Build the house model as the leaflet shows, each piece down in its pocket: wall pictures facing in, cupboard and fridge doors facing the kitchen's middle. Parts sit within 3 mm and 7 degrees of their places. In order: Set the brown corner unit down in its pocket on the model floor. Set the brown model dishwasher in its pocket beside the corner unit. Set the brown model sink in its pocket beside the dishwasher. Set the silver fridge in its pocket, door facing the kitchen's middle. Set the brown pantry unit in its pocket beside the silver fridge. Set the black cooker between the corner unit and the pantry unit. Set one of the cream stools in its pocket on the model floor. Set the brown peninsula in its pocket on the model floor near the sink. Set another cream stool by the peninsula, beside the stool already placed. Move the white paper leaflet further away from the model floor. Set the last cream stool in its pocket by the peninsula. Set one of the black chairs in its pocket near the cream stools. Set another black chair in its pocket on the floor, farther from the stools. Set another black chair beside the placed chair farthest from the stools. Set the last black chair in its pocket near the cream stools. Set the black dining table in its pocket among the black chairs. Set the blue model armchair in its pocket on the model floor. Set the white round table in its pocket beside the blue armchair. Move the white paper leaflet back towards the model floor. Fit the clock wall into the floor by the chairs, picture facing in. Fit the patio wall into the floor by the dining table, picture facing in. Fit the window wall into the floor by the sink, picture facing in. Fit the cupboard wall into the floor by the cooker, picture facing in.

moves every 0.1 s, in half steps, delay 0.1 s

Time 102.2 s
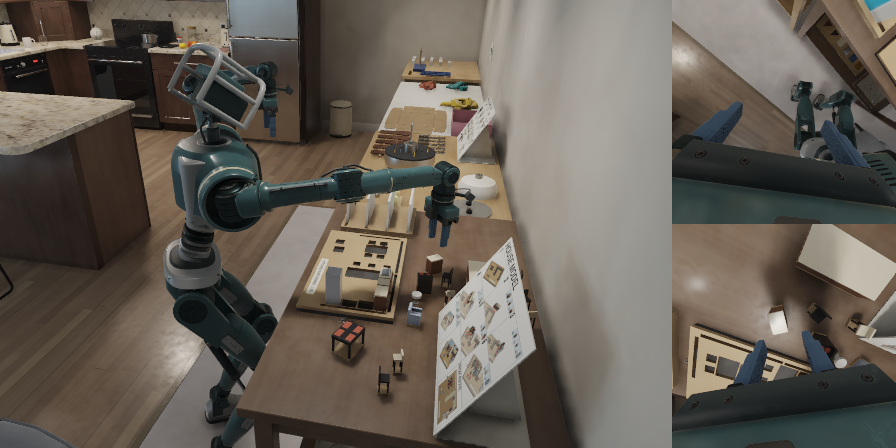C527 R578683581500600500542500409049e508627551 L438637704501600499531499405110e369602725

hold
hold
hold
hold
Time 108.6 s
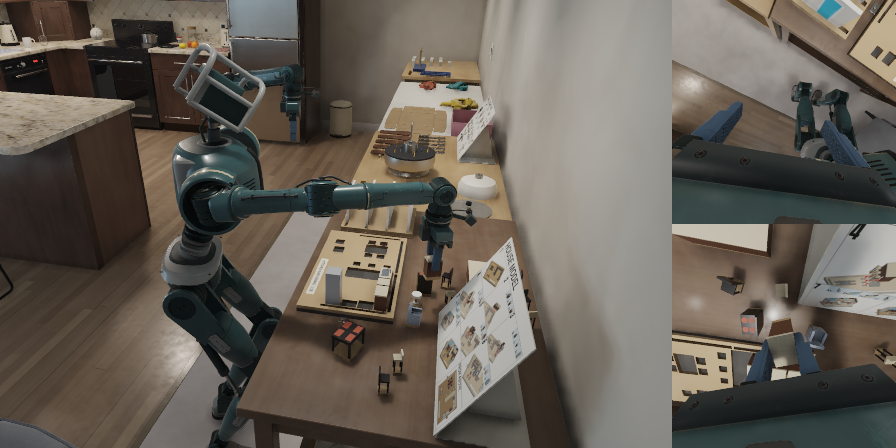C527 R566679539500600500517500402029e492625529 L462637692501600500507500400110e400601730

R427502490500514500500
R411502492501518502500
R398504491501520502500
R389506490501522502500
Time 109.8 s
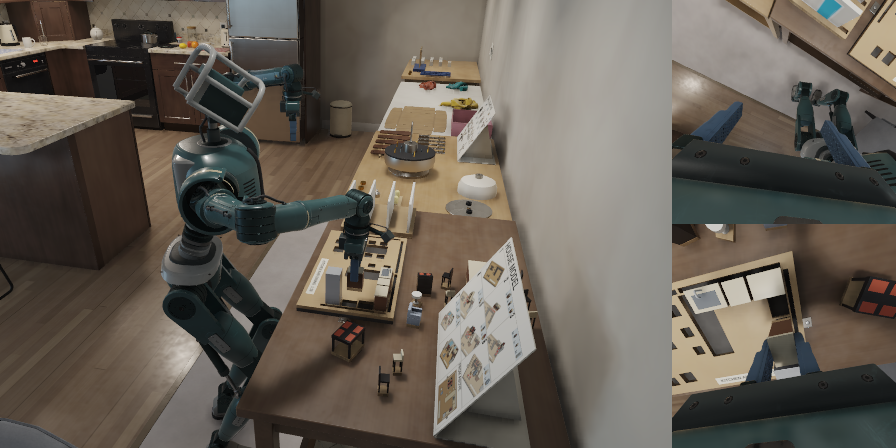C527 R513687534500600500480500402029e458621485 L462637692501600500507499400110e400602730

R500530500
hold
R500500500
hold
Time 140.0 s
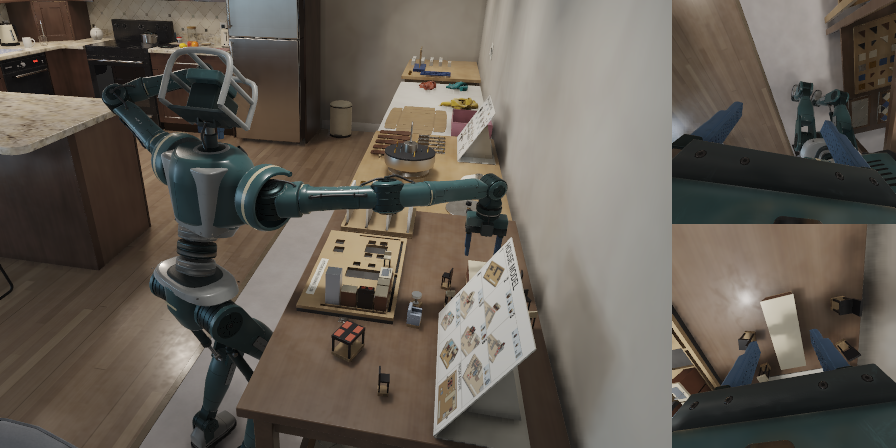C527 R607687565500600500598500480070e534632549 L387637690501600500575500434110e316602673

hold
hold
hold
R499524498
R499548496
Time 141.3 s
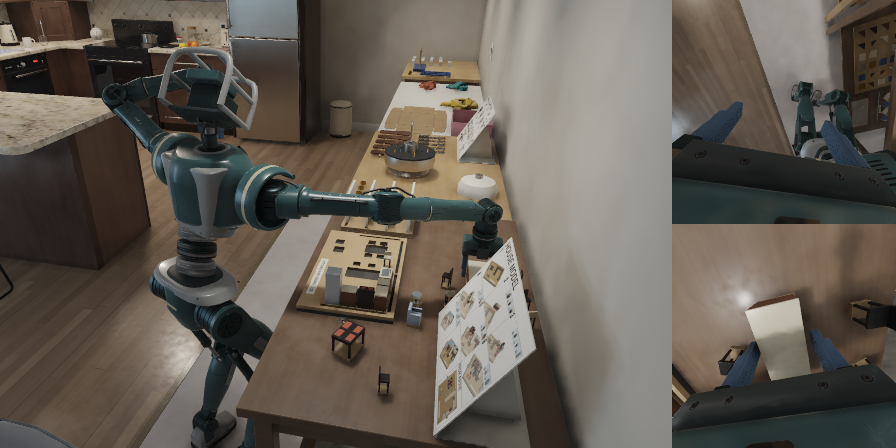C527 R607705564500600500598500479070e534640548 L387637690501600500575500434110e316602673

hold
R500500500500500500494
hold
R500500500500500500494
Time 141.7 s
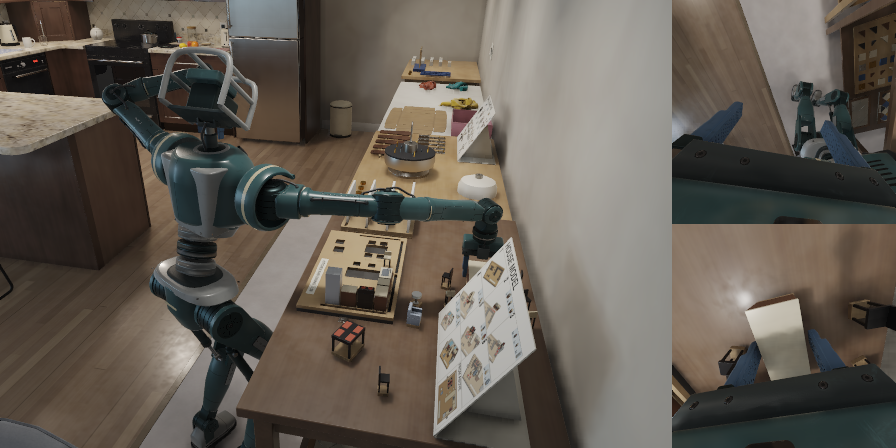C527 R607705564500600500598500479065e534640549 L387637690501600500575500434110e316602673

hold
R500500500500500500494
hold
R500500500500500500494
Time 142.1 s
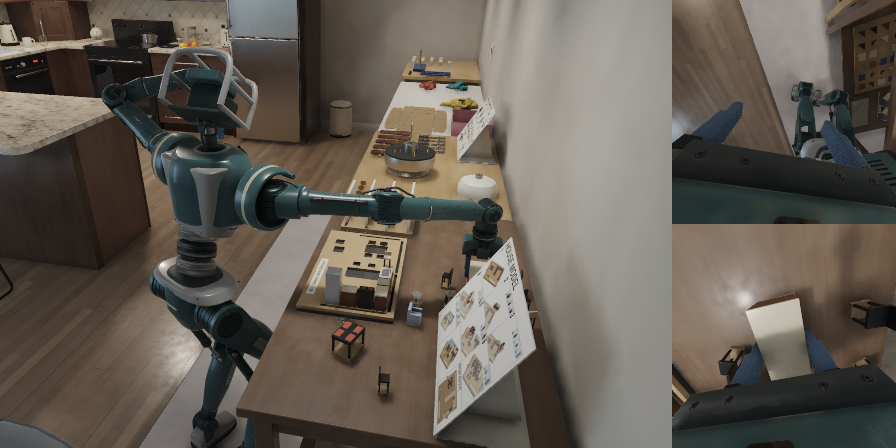C527 R607705564500600500598500479054e534640549 L387637690501600500575500434110e316602673

hold
R500500500500500500494
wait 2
R500476500
R500450500
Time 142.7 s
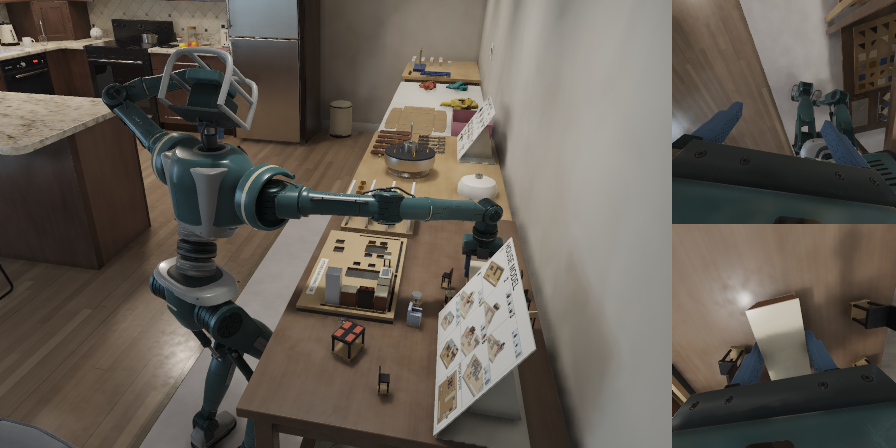C527 R607705564500600500598500479054e534640549 L387637690501600500575500434110e316602673

R500422500
R494406502500502500500
R475404512500512500500
R454416525498522501500e483454445
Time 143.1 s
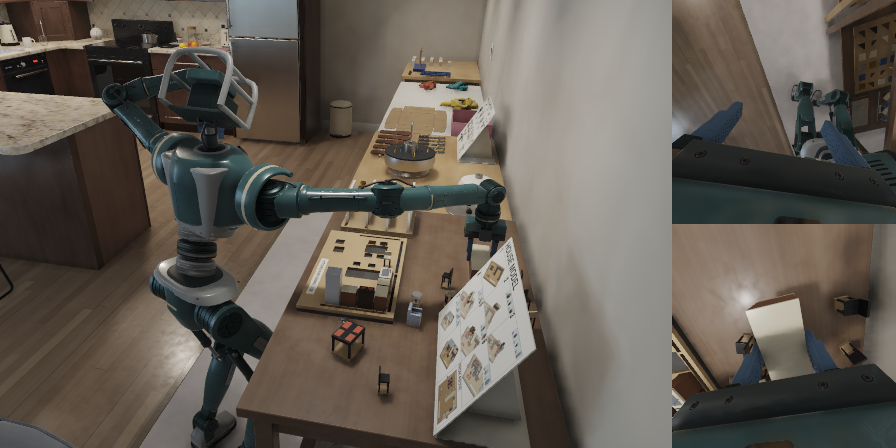C527 R607691565500600500598500479054e534634547 L387637690501600500575500434110e316602673

R428444537498534501500e477468430
R411474548500544500500
R400490552501548502500
R397492555501550502500
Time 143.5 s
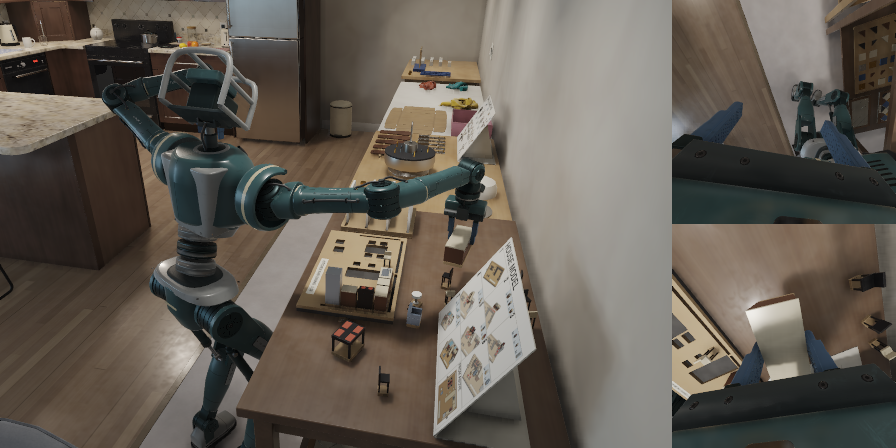C527 R591678574501600500588499453054e529628533 L387637690501600500575500434110e316602673

R395494556501552502500
R395494556501552502500
R395494556501550502500
R395494556499550503500
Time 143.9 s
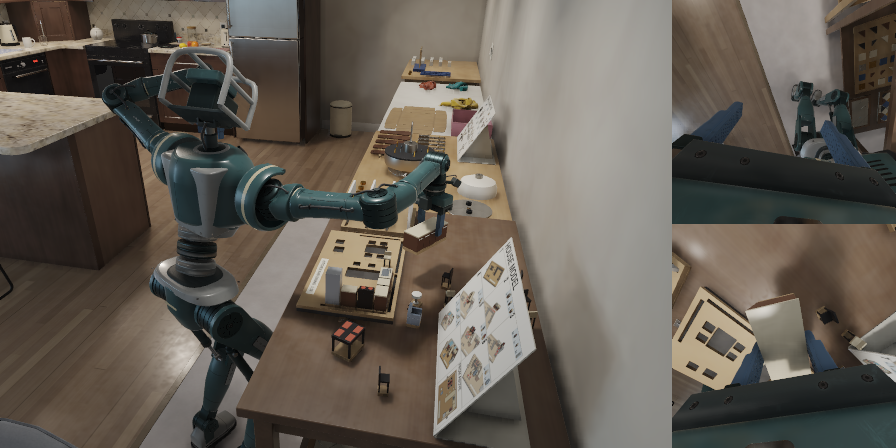C527 R572677584501600500568499427054e526630525 L387637690501600500575500434110e316601673

R395494556501552502500e500486506
R395494556501552502500
R397494555501550502500
R403494553499546503500
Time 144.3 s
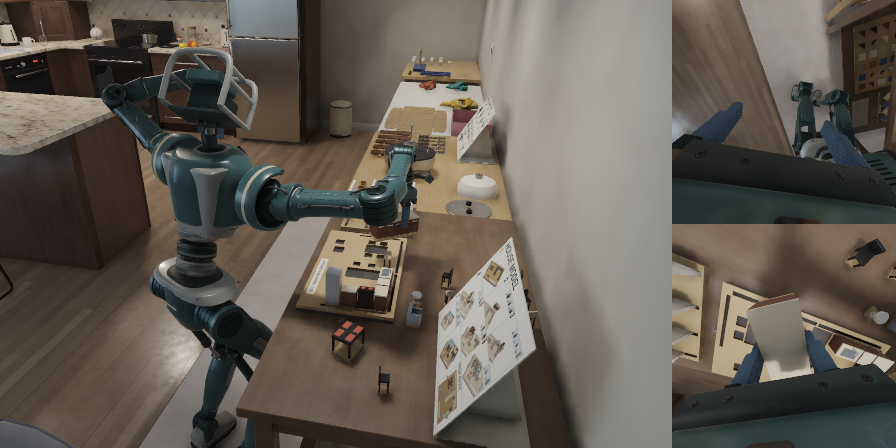C527 R550676596501600500537499407054e526628525 L387637690501600500575500434110e316602673

R417496546501540502500
R437496536501530502500
R465498520501518502500
hold
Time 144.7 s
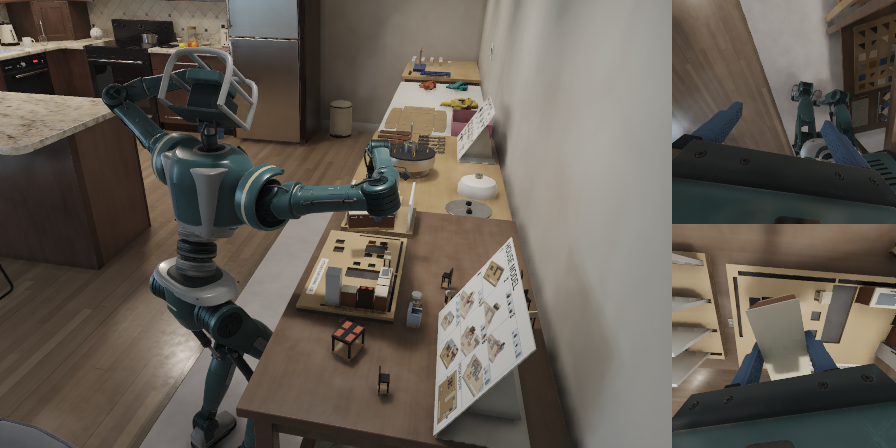C527 R532675606501600500507500400054e528624531 L387637690501600500575500434110e316602673

R498500501
hold
B500500499
B500500491
B500500475
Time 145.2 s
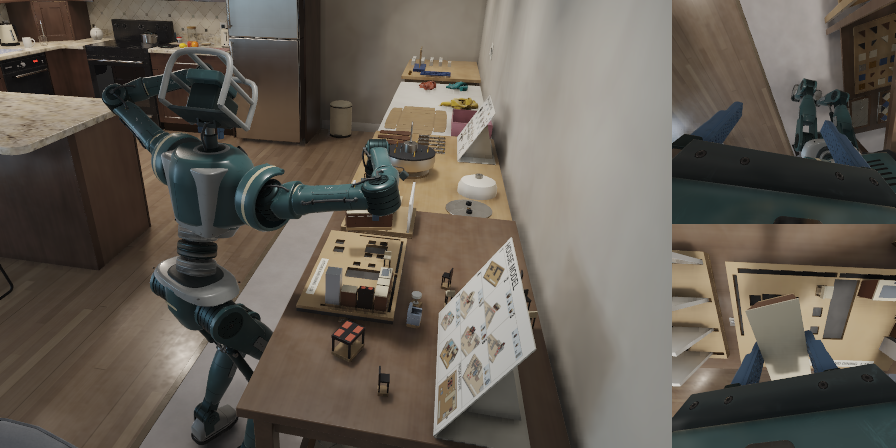C527 R532675606501600500506500400054e528624532 L387637690501600500575500434110e316602673

B500500457
R500500500501500502500 B500500444
B500501438
R500498500 B499501440
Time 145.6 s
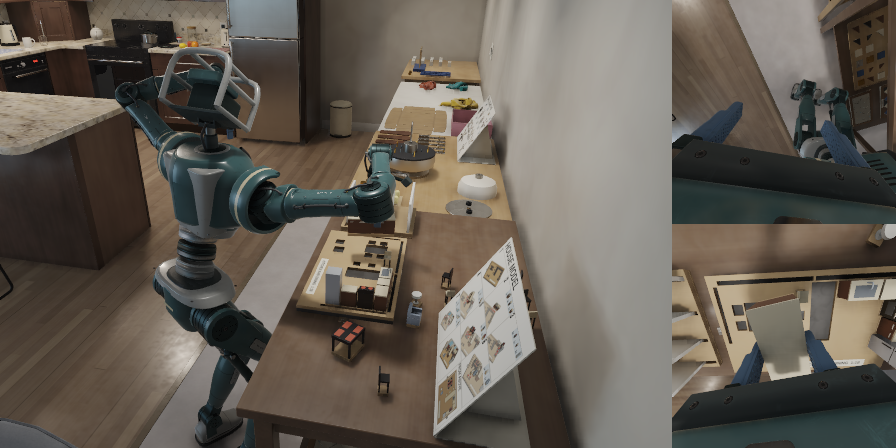C527 R533675592501600500495500400054e521624519 L399637691501600500567499426110e326602682

B499500450
B500500466
B500500485
R499498503498500501500
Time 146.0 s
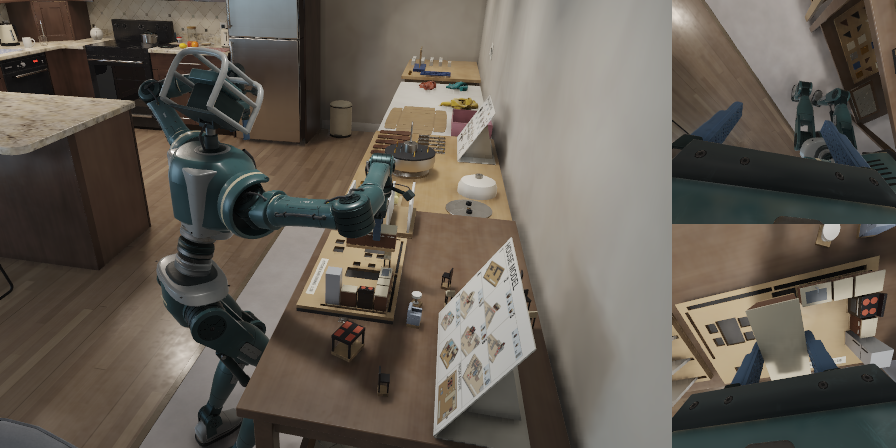C527 R532675573500600500480500402054e509624502 L414637691501600500556500417110e341602693

hold
hold
hold
R500518500
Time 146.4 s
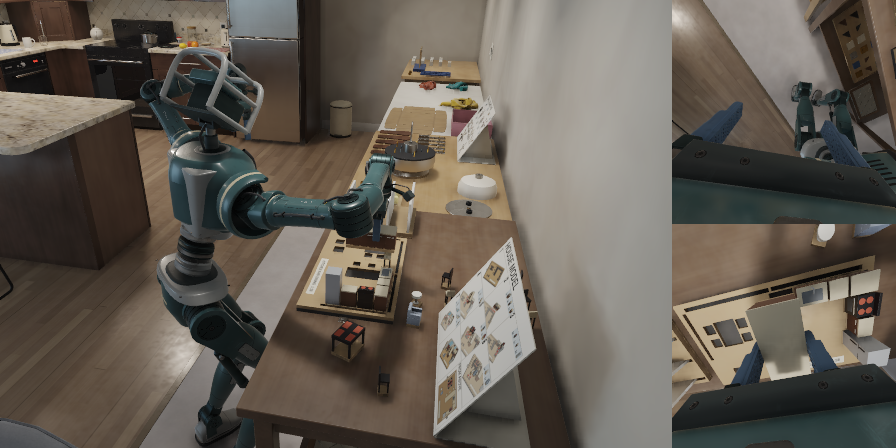C527 R532675573500600499480499402054e509624502 L414637691501600500555500417110e341602693

R500540500
R500562500
R501572502
R500566500
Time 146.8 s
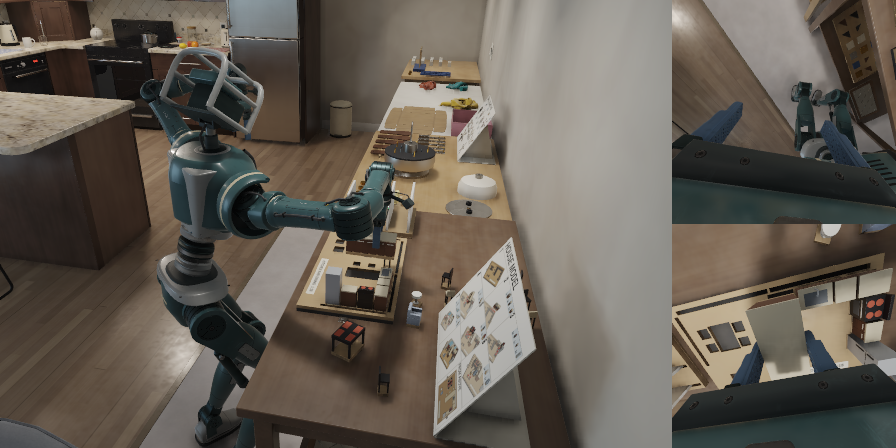C527 R532683573500600499480499402054e510626502 L414637691501600500555500417110e341602693

R500548500
R500524500
hold
hold
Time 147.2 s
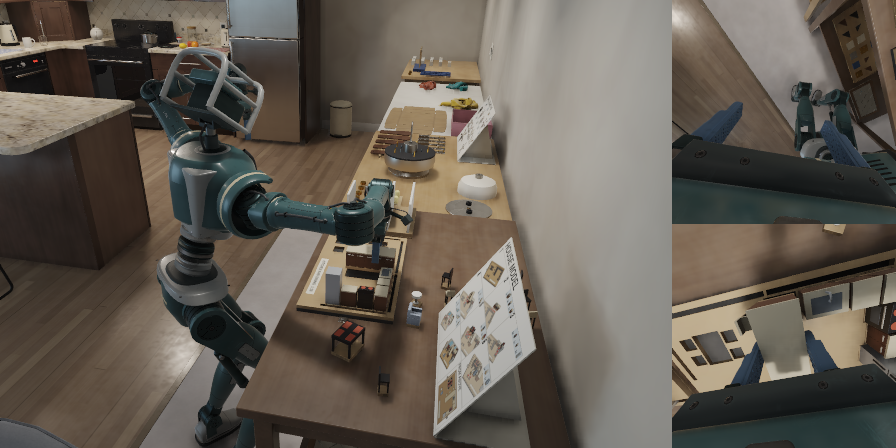C527 R532694573500600499480499402054e511629502 L414637691501600500555500417110e341602693

hold
hold
R499510496500500504500
R497520493501500508500
R497522493
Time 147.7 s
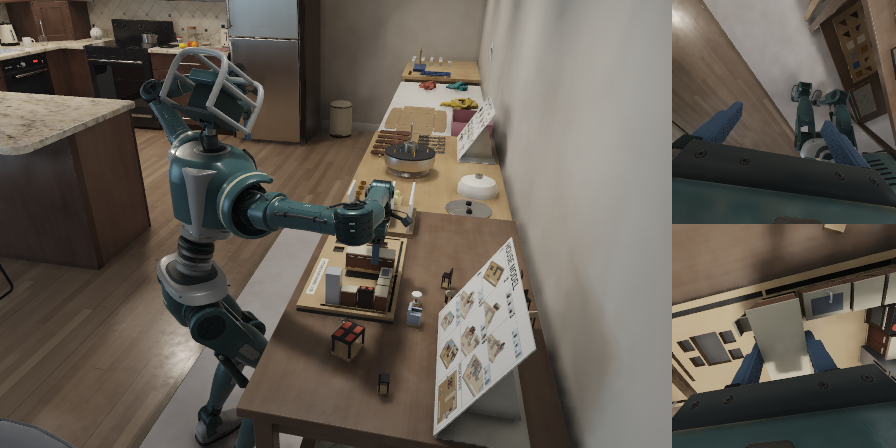C527 R532695573498600499480499402054e511629502 L414637691501600500555500417110e341602693

R499516496
R500514500501500502500
R500512500
R502508499
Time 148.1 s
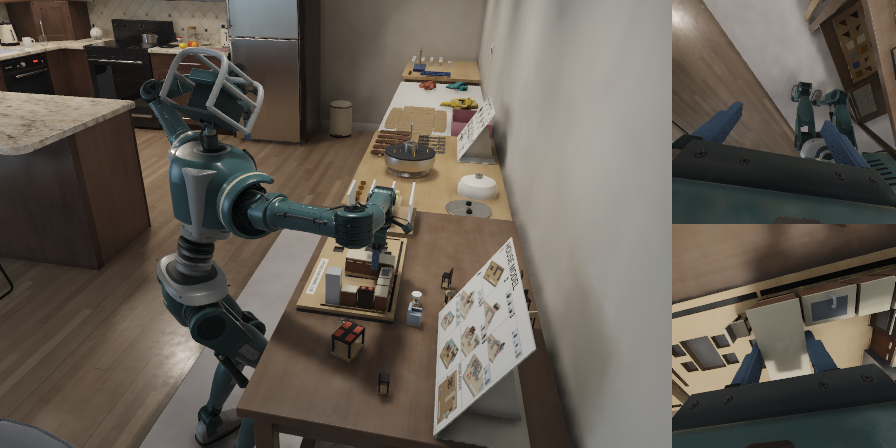C527 R532699572496600500480499402054e511631502 L414637691501600500555500417110e341602693

R504502500
R502504499499500496500
R500508500499500492500e500496500
R498510501e499496498
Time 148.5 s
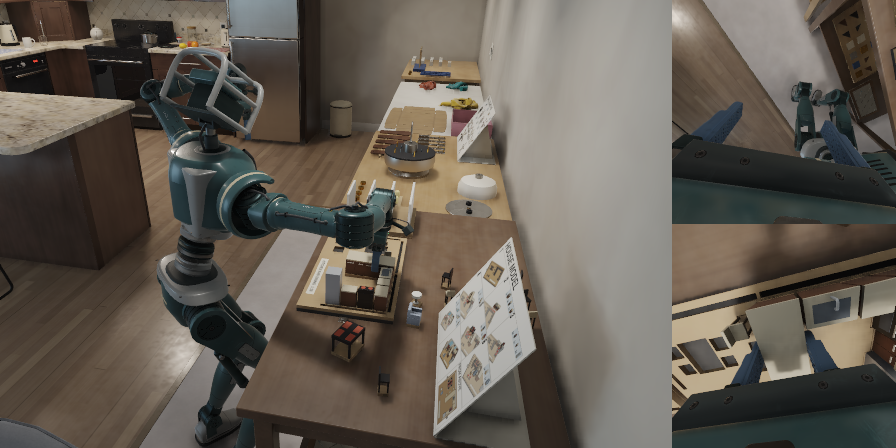C527 R532700572496600500480499402054e511631502 L414637691501600500555500417110e341602693

R498508501499500496500e501496502
R498506501
hold
hold
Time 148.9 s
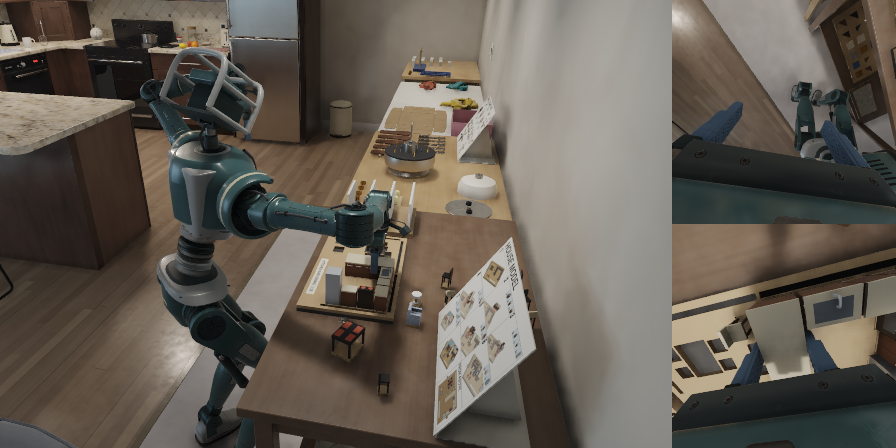C527 R531702572501600499479499402054e511631502 L414637691501600500555499417110e341602693

hold
R500504500500500500512
hold
hold
hold
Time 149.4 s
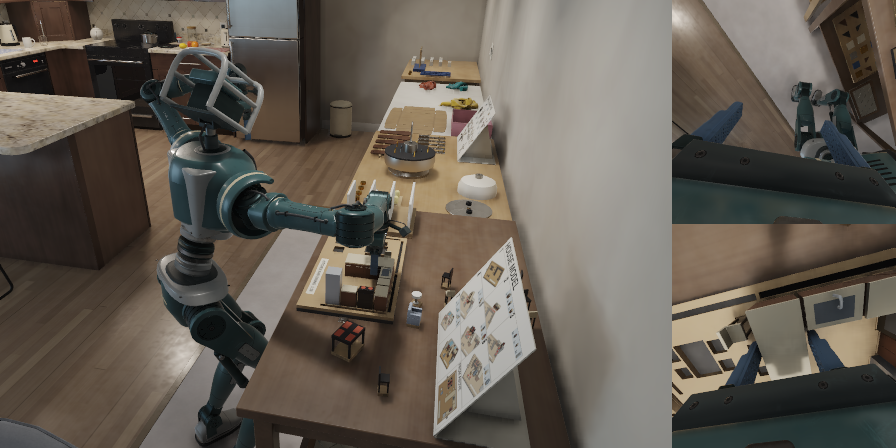C527 R531702572501600499479499402066e511631502 L414637691501600500555500417110e341602693

hold
hold
R500476500
R500450500
R500426500
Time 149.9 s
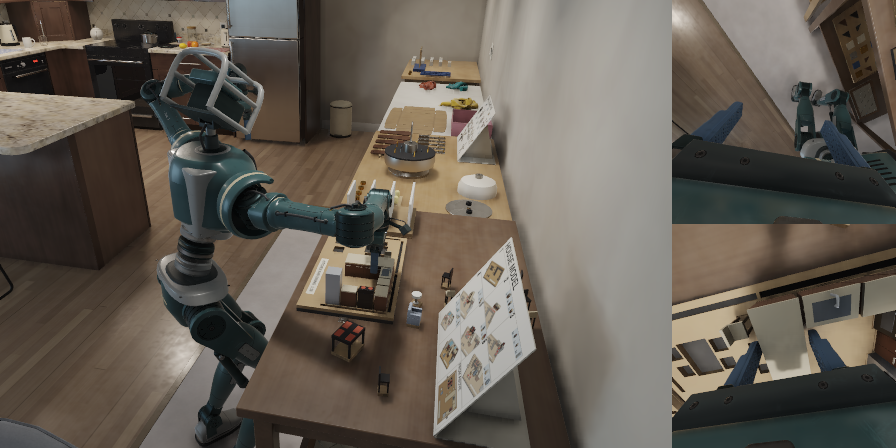C527 R531699572501600499479499402066e511630502 L414637691501600500555500417110e341602693

R507416495500506500500
R534426478500528500500
R566450459500550500500
R587476447501566502500
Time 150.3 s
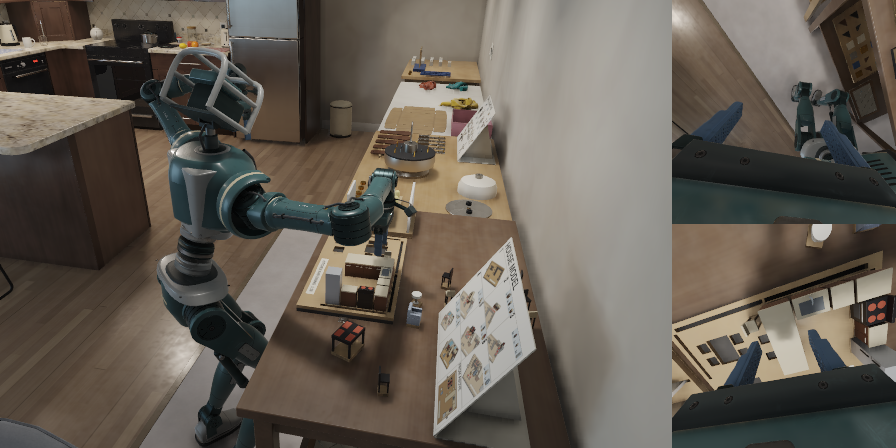C527 R536683569501600499466500406066e509628500 L414637691501600500555499417110e341602693

R595492441500574500500e496498495
R596500439500576500500e501496502
R598500438499576498500e505498507
R598502438499578498500e510496515
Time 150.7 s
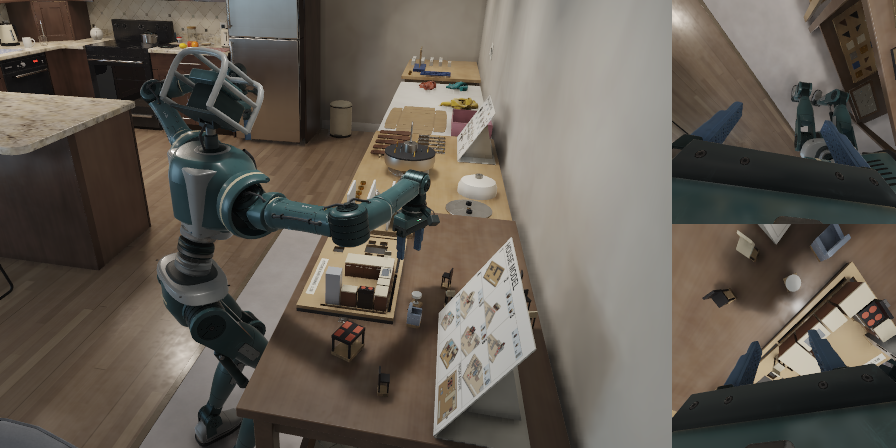C527 R556681556499600500423499436066e508628499 L414637691501600500555499417110e341602693

R599502440499576498500
R595502441499572498500
R585508447499566498500
R557522465499546498500
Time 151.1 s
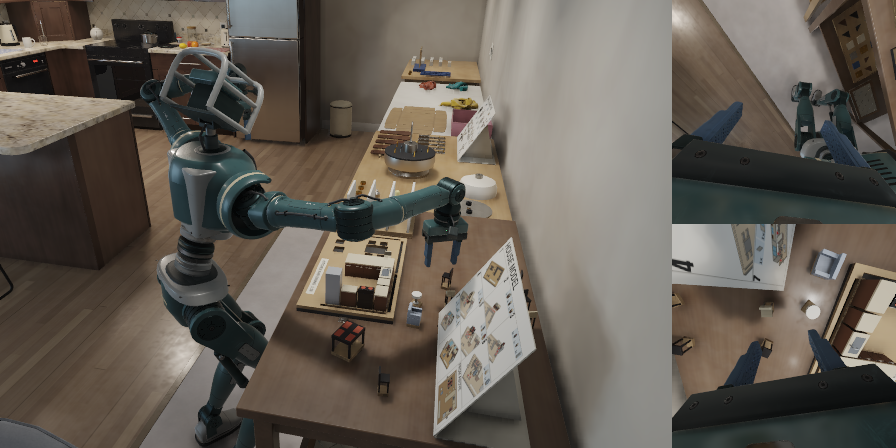C527 R575682543499600500401499485066e511627504 L414637691501600500555499417110e341602693

R529532482499522498500
R511524496499508498500
R504510499
hold
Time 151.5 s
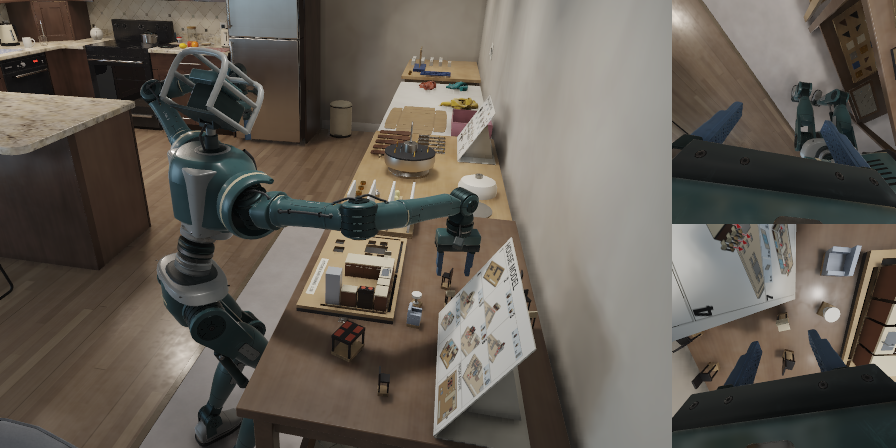C527 R581687539500600500400500502066e514628507 L414637691501600500555500417110e341602693

hold
hold
R500500500500500500494
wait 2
R500500500500500500494
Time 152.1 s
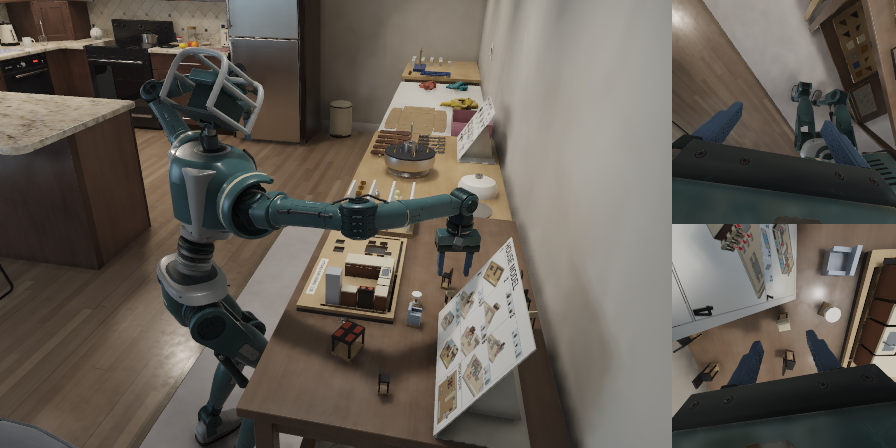C527 R581687539500600500400500501060e514628507 L414637691501600500555500417110e341602693

hold
R500500500500500500494
hold
R500500500500500500494
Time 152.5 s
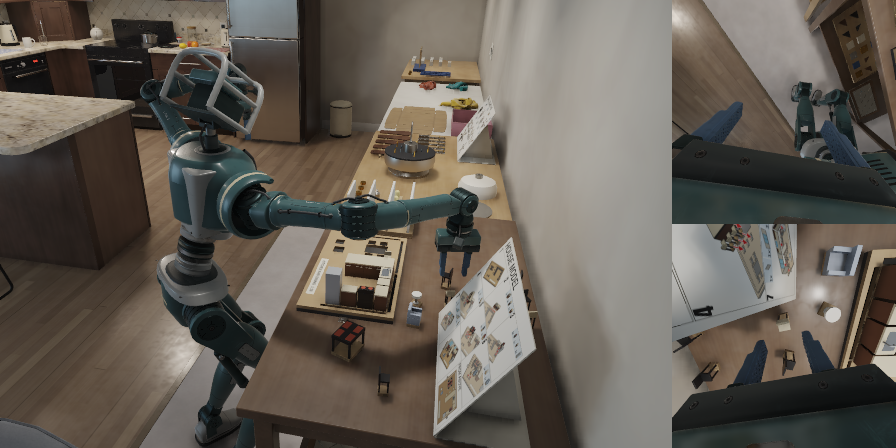C527 R581687539500600500400500501048e514628507 L414637691501600500555500417110e341602693

hold
R500500500500500500496
hold
hold
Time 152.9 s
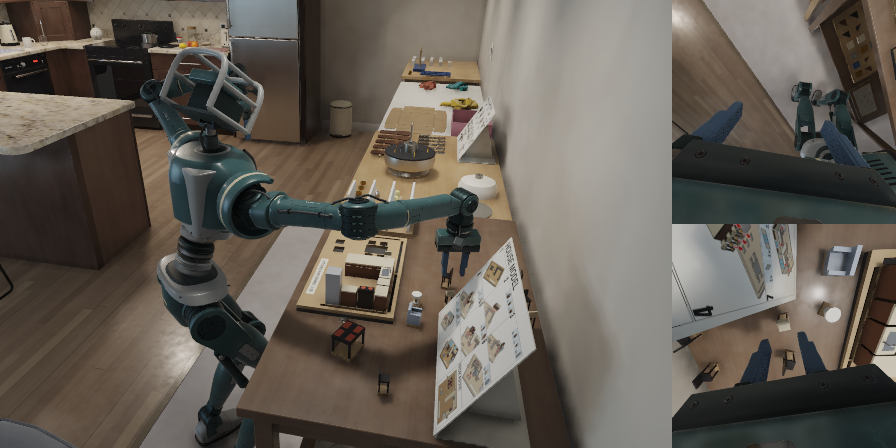C527 R581687539500600500400500501038e514628507 L414637691501600500555500417110e341602693

R500524500
R502548499
R501560497
R501560497
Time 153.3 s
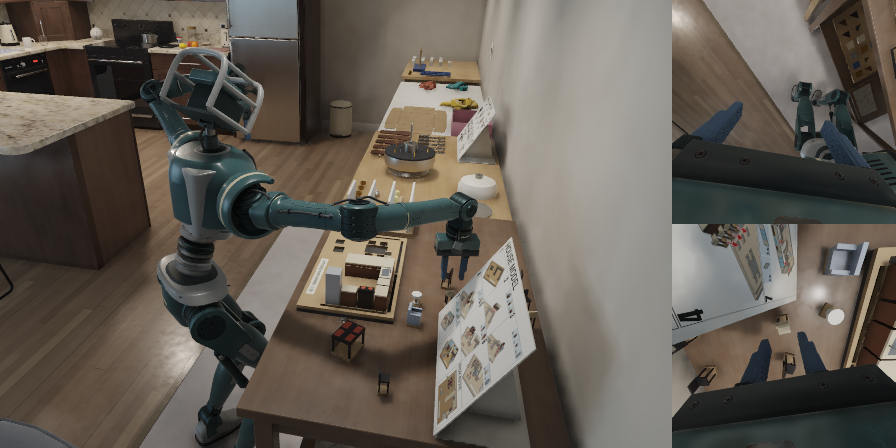C527 R581690539500600500400500501038e514630507 L414637691501600500555499417110e341602693

R499558498
R500550500
R500530500
hold
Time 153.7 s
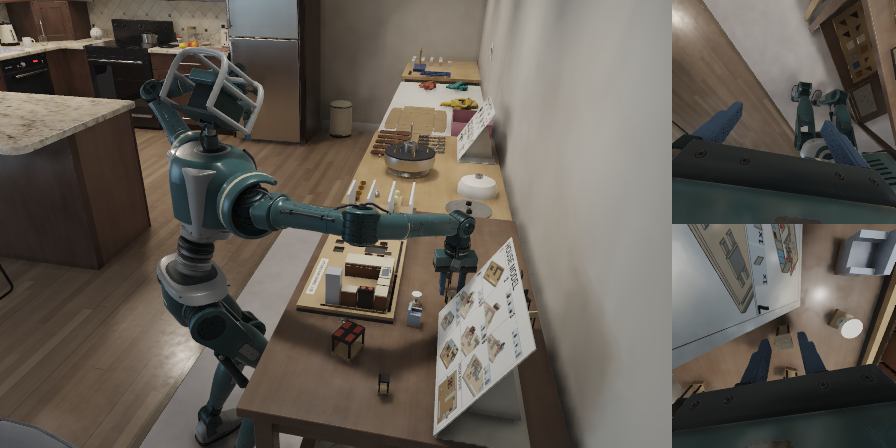C527 R581703539500600500400500501038e515633508 L414637691501600500555500417110e341602693

hold
hold
R500500500500500500494
hold
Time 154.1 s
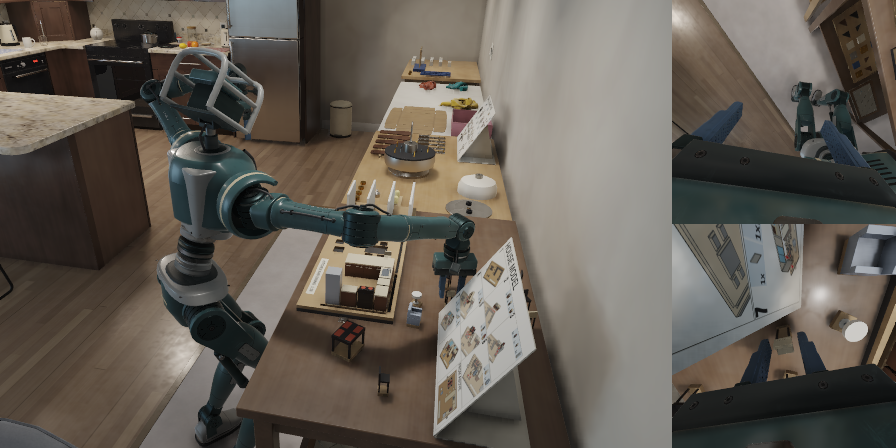C527 R581705539500600500400500501038e515634508 L414637691501600500555500417110e341602693

R500500500500500500494
R500500500500500500494
R500500500500500500494
R500500500500500500494
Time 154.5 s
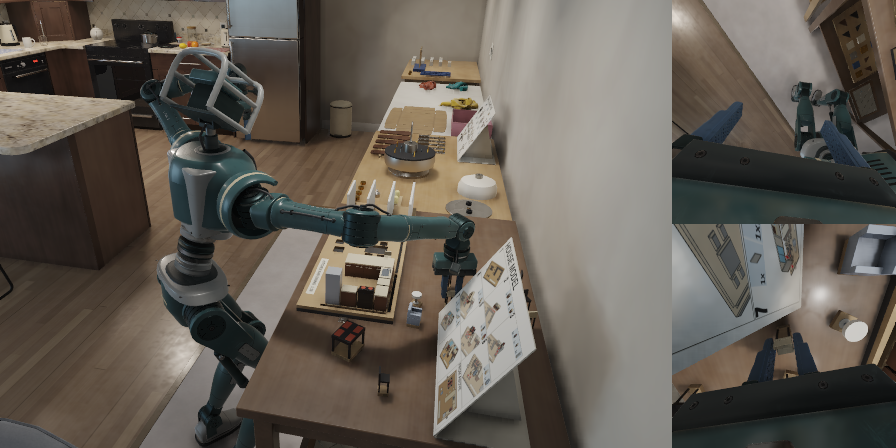C527 R581705539500600500400500501026e515634508 L414637691501600500555500417110e341602693

R500500500500500500494
hold
hold
R500500500500500500494
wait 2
R500474500e497484499
R500446500
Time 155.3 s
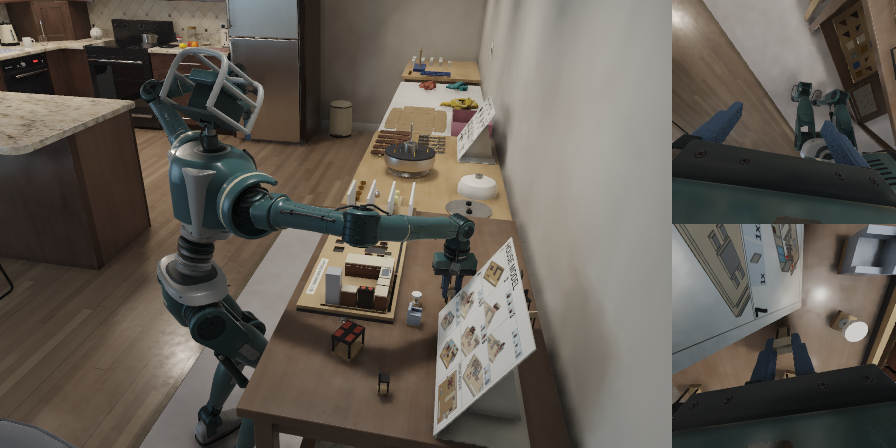C527 R581705539500600500400500501021e515634508 L414637691501600500555500417110e341602693

R501416502
R498402501500496500500
R490394508500484500500
R479400519498466501500
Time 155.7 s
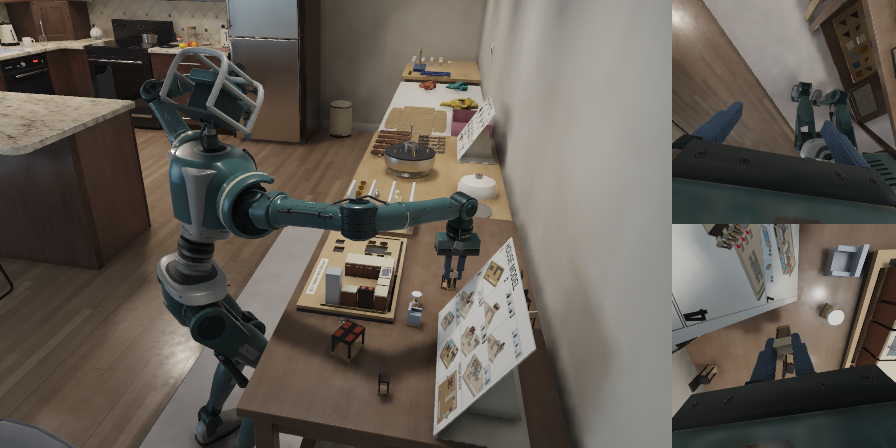C527 R581686539501600500400501499021e514629507 L414637691501600500555500417110e341602693

R463434532498442501500
R450472543501422502500
R445496547501414502500e490496487
R446500549500412500500
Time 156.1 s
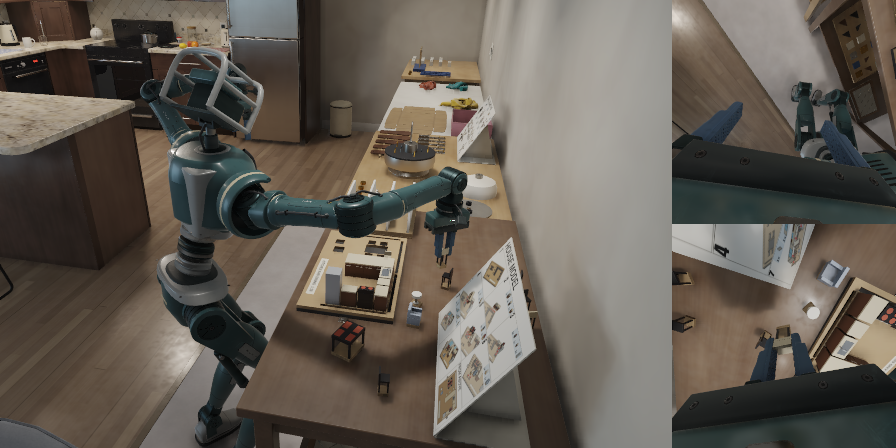C527 R573675547500600500411500455021e512625505 L414637691501600500555500417110e341602693

R446500549500412500500
R445502547501412502500
R445502547501412502500
R444500548500412500500
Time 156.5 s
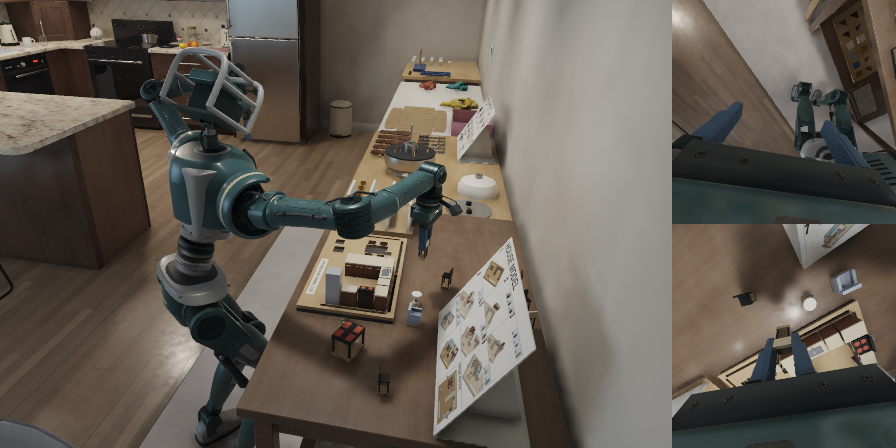C527 R562675557500600500456500410021e510625503 L414637691501600500555500417110e341602693

R444500548500412500500e502494506
R445500547501412502500e503490507
R445500547501412502500e504490511
R445500547500412500500
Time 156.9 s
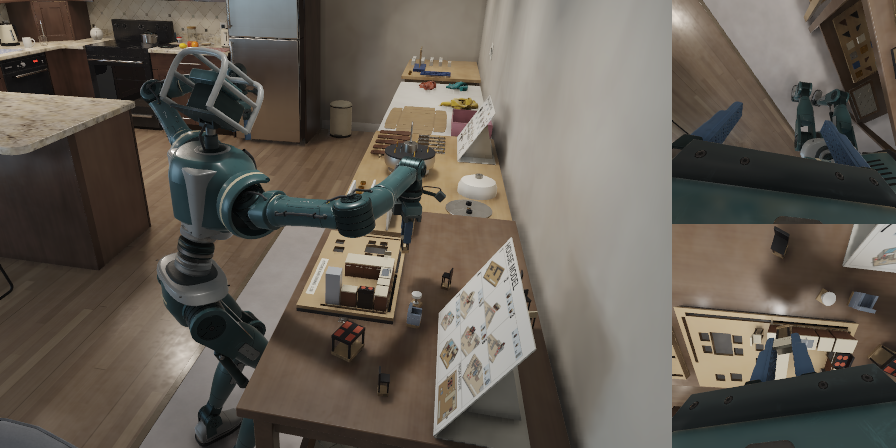C527 R550675567500600500519500402021e511624504 L414637691501600500555500417110e341602693

R446502549500412500500
R446500549501412502500
R445500547501412502500
R447504546501416502500e511488523
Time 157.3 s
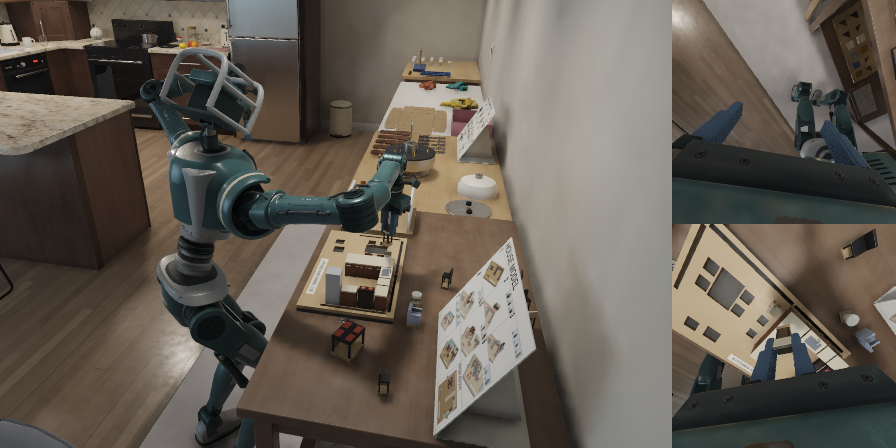C527 R539675578500600499575500433021e513623507 L414637691501600500555500417110e341602693

R453526540501426502500
R463548532500440500500
R479564517500464500500
R492564507
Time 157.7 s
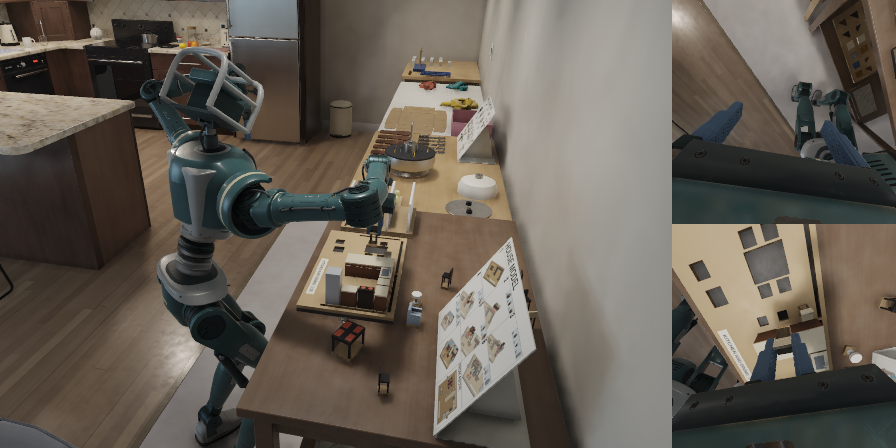C527 R530682586500600499597500478021e515623512 L414637691501600500555500417110e341602693

R498560501
R500550500
R500532500502500499500
hold
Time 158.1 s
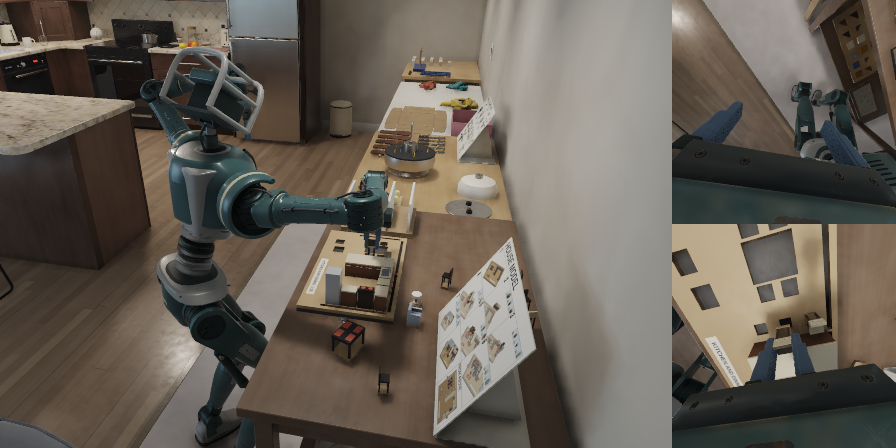C527 R529692586500600499598500480021e517627514 L414637691501600500555500417110e341602693

hold
hold
hold
R504510500
R507522502
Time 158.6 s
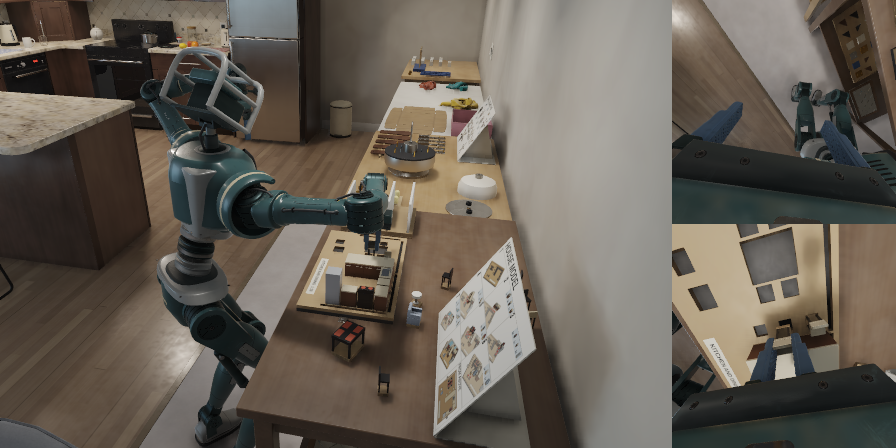C527 R529694586500600500598500480021e517628513 L414637691501600500555500417110e341602693

R505524502
R501518502500502500500e501498504
R500514500
R500514500
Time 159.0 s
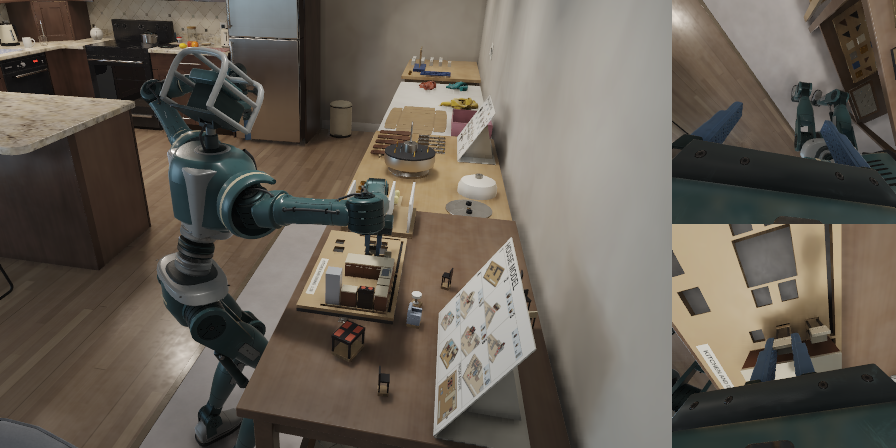C527 R530699586500600500598500479021e517628514 L414637691501600500555500417110e341602693

R500516500
R500518500
R500512500
hold
